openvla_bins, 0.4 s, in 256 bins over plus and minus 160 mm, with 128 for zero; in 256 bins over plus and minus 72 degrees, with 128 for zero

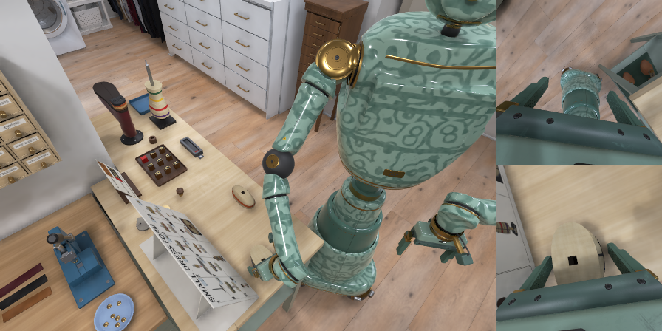R 56 324 929, -28 22 93, 86 -38 35, 102. L 504 257 798, -1 72 69, -98 -14 14, 110. Base. Camera 1722, 0 -68 -74

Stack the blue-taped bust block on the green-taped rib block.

128 128 128 128 128 128 158 128 128 128 128 128 128 255 128 128 128
